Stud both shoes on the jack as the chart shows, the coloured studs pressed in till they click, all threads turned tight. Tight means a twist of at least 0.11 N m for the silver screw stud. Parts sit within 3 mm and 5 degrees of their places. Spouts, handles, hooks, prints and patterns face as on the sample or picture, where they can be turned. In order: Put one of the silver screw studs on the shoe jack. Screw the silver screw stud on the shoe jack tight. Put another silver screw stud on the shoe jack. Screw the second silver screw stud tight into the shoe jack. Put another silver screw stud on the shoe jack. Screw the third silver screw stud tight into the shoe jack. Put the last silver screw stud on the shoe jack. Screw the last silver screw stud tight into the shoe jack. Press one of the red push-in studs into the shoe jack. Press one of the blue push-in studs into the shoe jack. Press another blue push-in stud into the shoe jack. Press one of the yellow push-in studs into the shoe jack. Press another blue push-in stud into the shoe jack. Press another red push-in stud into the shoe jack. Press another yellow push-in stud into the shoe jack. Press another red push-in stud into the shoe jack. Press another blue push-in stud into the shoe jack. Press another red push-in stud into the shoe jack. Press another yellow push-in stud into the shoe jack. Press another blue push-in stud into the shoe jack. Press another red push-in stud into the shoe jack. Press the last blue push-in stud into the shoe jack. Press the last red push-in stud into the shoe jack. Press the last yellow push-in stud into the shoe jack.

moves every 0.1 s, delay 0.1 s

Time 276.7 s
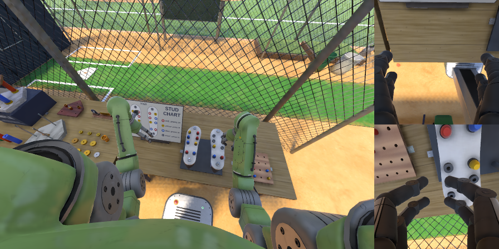C556 R563669329504599514405499532023t519480646i518520647m482520647r482480647e551639251 L427659334500600500599500483126t518574647i518426647m482426647r482574647e447622264

R549514484
R548518485
R547521485
R546523485
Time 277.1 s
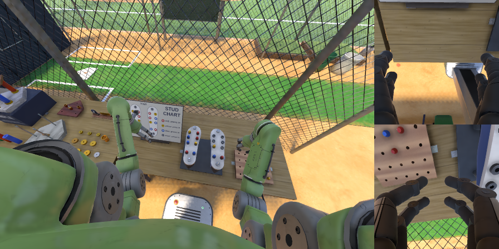C556 R587676322504599513405499532024t519480647i518520647m482520647r482480647e556642247 L427659334500600500599500483126t518574647i518426647m482426647r482574647e447622264

R546525485
R545525486
R545525486
R545526486
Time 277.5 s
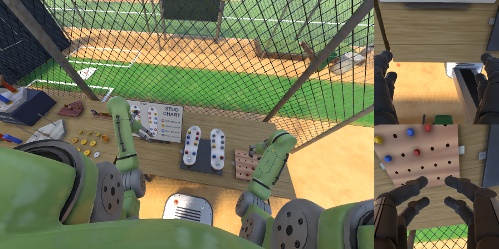C556 R604686317503599513405499532024t519480647i518520647m482520647r482480647e559643247 L427659334500600500599500483126t518574647i518426647m482426647r482574647e447622264

R545526486
R545526486
R543527486
R535530489
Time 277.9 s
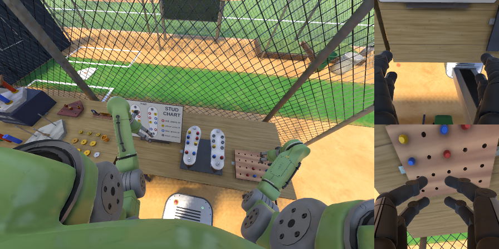C556 R624697311503599513405499532024t519480647i518520647m482520647r482480647e566642249 L427659334500600500599500483126t518574647i518426647m482426647r482574647e447622264

R526532491
R515529495
R506523498
R501513499
